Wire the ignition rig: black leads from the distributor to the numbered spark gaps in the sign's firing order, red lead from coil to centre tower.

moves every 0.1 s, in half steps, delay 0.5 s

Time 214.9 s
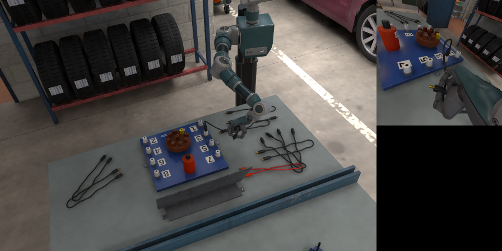C543 R536808556483594469414502552003t516535606i520560607m506545563r490543556l478542551e523743624

R516470547504524466500
R512474547504522466500
R509478543503522464500
R504482540503522464500
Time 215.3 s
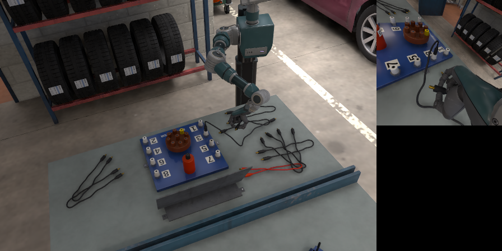C543 R540799565495596471422515560002t516535606i520560607m506545563r490543556l478542551e515735626

R502484539504522466500
R499488535504520466500t504515492i501486492
R496490534504520466500t503513494i500488494m500500499
R494492533503522464500t503512494i501489494
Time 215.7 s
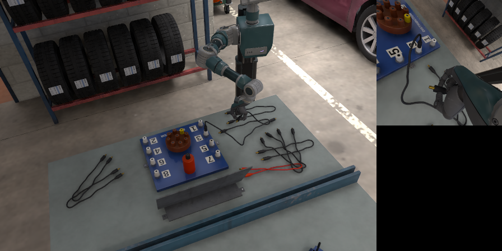C543 R543793574514595472437530572002t516535606i520560607m506545563r490543556l478542551e504729630

R491492531505522464500t502510495i502490496
R487496530506520466500t502511494i502489495
R485498529504520466500t502513493i502488493
R485500529504520466500t502511494i502489494
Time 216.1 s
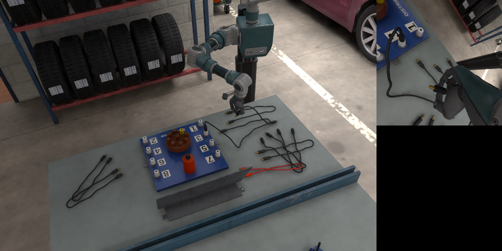C543 R544790581532590471458541581003t516535606i519560607m506545563r490543556l478542551e492731636

R483500529506520466500t501510495i501491495
R480500528506520466500t502511494i501489494
R476502527505520464500t502513493i501488493
R471504526505520464500t503515492i503486492
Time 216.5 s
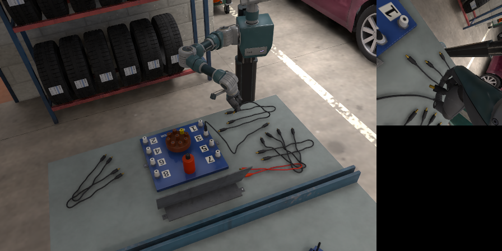C543 R542789586548581467481546587003t517535606i518560608m506545562r490543556l478542551e479735644

R469506524506520466500t502513494i502488493
R467506523506520466500t502512494i502488494
R463506524506520466500t502507497i502492496
R456506523508520465500
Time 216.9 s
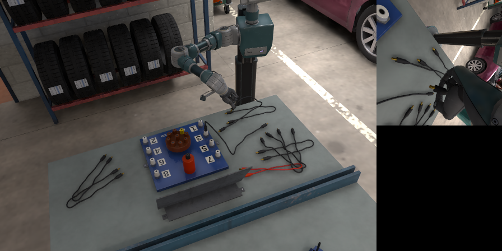C543 R538788591561569461505545589003t516535606i519560607m506545562r490543556l478542551e468740654

R450506523510518465500
R441508521510518466500
R431508522510520466500
R418510519512520468500
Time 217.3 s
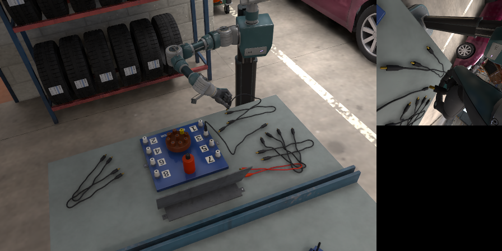C543 R532789595570555454528538588003t515535606i518560607m506545562r490543556l478542551e460746666

R405512514515520469500
R396512504516520473500
R397514493515518478500
R420522477511514485500t502509496
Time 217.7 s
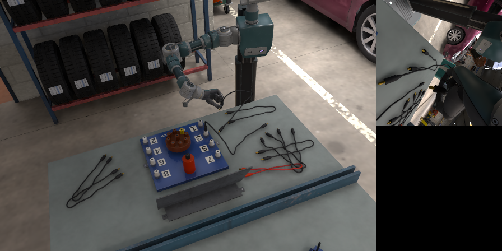C543 R521790599575540447547524585003t516534606i519560607m506545562r490543556l478542551e454749678

R451530463506508490500t502511495i501490495
R490528459t502513494i501488494
R512520468t503514493i502487493
R517510485t503512494i502488494
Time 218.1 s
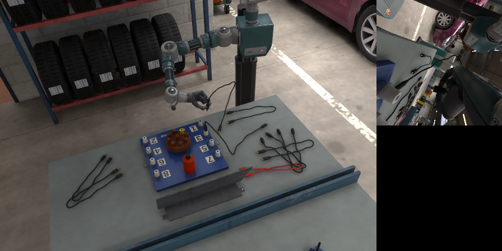C543 R500792601574530440562504579003t516534606i519560607m506545562r490543556l478542551e452750686

R510502498t502508497i501492496
Rt503508497
hold
Rt503509496
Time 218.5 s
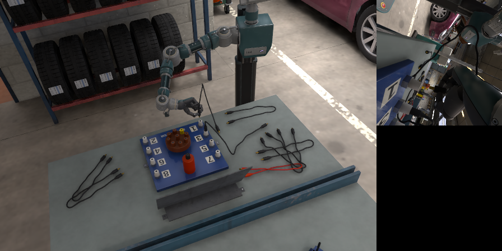C543 R492797593573528438565497576003t515534606i518560607m506545562r490543556l478542551e454754679

hold
hold
hold
hold
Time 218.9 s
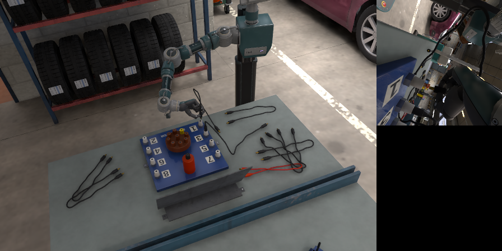C543 R493798592573528438565498576003t515534606i518560607m506545562r490543556l478542551e455755677

hold
hold
hold
R499498502505500505500
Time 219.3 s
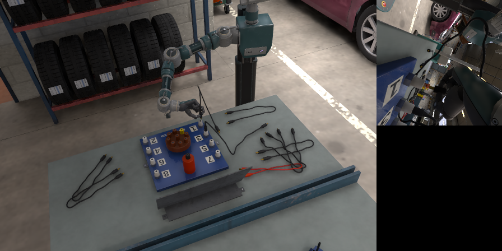C543 R493798592573528438565498576003t516534606i518560607m506545562r490543556l478542551e455755677

R496498501513500511500
R496498499519500516500
R498498499520500515500
R500500498518500514500e506488484
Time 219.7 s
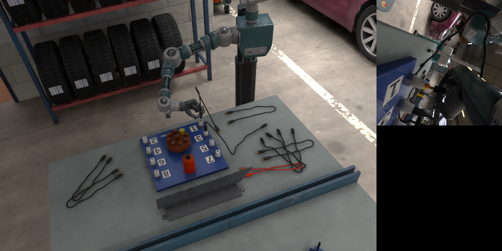C543 R493798592573528438565498576003t516534606i518560607m506545562r490543556l478542551e455755677

R502500500513500511500
hold
hold
hold
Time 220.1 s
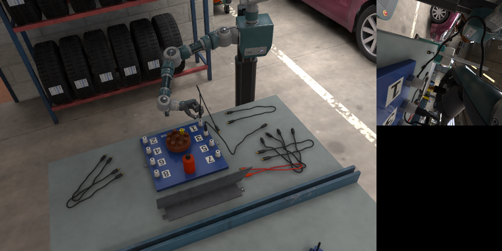C543 R492799592571539441566495575003t516534606i518560607m506545562r490543556l478542551e455754676

hold
hold
hold
hold
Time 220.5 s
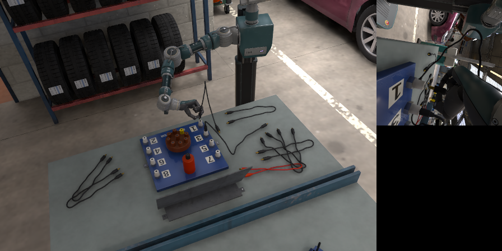C543 R492799591568548444566494575003t516534606i518560607m506545562r490543556l478542551e456752674

hold
hold
hold
hold
